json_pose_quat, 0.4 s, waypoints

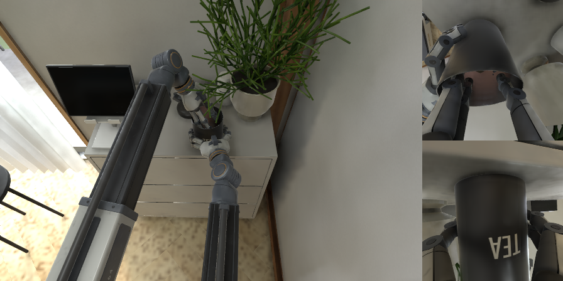R 671 472 777, 47 82 -34, -87 50 1, 98, tips 0 -59 146, 12 57 147, -12 56 147. L 689 470 831, 30 -39 -87, 91 38 14, 51, tips 0 16 156, 12 -59 154, -12 -46 157. Camera 324 67 1454, 39 44 -81, 73 -69 -2
{"right": {"position": [0.671, 0.472, 0.777], "rotation": [0.496, -0.407, 0.709, 0.290], "gripper": 0.098, "thumb": [0.000, -0.059, 0.146], "index": [0.012, 0.057, 0.147], "middle": [-0.012, 0.056, 0.147]}, "left": {"position": [0.689, 0.470, 0.831], "rotation": [0.241, 0.550, 0.796, -0.078], "gripper": 0.051, "thumb": [0.000, 0.016, 0.156], "index": [0.012, -0.059, 0.154], "middle": [-0.012, -0.046, 0.157]}}

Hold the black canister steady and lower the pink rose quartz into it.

{"right": {"rotation": [0.497, -0.407, 0.709, 0.290], "gripper": 0.083, "thumb": [0.000, -0.040, 0.147], "index": [0.012, 0.042, 0.148], "middle": [-0.012, 0.042, 0.148]}, "left": {"position": [0.678, 0.475, 0.892], "rotation": [0.314, 0.536, 0.777, -0.100], "index": [0.012, -0.057, 0.155]}}
